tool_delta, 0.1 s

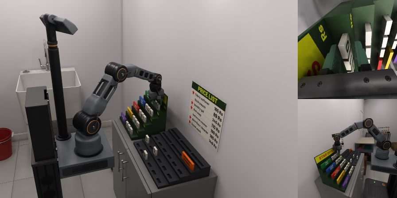R 88 750 1553, 15 99 6, -92 16 -35, 31. Base. Camera 978, 2 42 91, 100 -4 0

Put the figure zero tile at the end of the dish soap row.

R500498486500500500500 B500500500
